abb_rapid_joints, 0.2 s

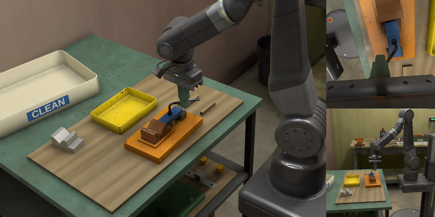R joints -14 18 108 0 55 -71, 413 24 114, -1 0 -100, 100 -9 -1, 0. Torso joints 405. Base. Camera -311 938 939, 54 -61 -58, -78 -62 -7
MoveAbsJ [-14.3,18.2,107.5,0.3,54.8,-70.6], vmax, fine, tool0;
g_MoveTo 0.0;
Set_torso [404.7];
Set_base [0.0,0.0,0.0];

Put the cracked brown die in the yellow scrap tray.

MoveAbsJ [-17.2,17.6,104.3,-0.3,58.5,-69.4], vmax, fine, tool0;
g_MoveTo 0.4;
